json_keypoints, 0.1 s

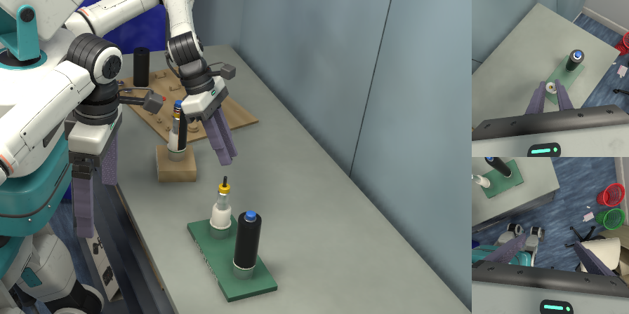R 300 -280 1151, 0 0 -100, 0 -100 0, 128. L 475 125 1003, 44 -11 -89, -24 -97 0, 26. Base. Camera 557 -1138 1864, -4 83 -56, 99 12 10
{"right": {"points": [300.1, -280.0, 1271.4, 300.2, -206.0, 1151.5, 300.2, -354.0, 1151.4]}, "left": {"points": [422.5, 137.8, 1109.8, 469.9, 102.7, 1002.9, 481.0, 147.0, 1003.0]}, "base": [0.0, 0.0, 0.000]}

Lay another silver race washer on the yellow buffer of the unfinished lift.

{"right": {"points": [300.2, -279.4, 1271.6, 300.2, -205.3, 1151.6, 300.2, -353.3, 1151.5]}, "left": {"points": [423.5, 135.9, 1083.5, 472.2, 103.8, 977.0, 481.5, 140.3, 976.9]}}
